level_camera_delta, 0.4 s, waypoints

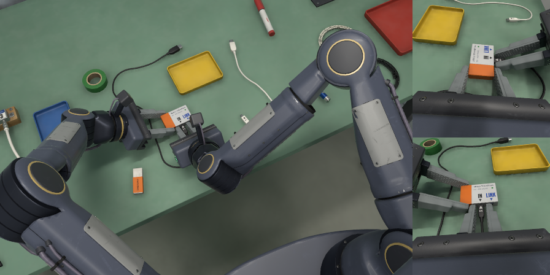R -86 883 462, -37 57 73, 89 0 45, 17. L -136 882 481, 72 58 37, 45 0 -89, 44. Camera 899, -3 89 45, 100 4 0

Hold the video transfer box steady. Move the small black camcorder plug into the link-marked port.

R500500500500499499483 L499500500500500500489
